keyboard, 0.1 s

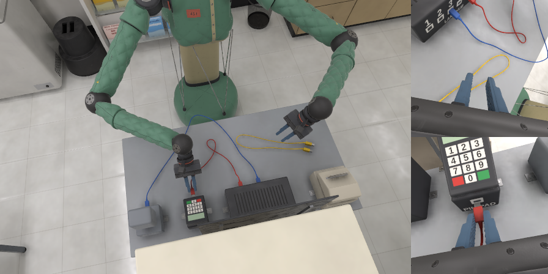R -114 1187 302, 14 70 -70, -98 0 -20, 16. L 274 1095 501, -54 83 -15, -57 -22 79, 25. Base. Camera 2096, -4 91 42, 100 5 0

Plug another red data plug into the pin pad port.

R> d1 s3 x16
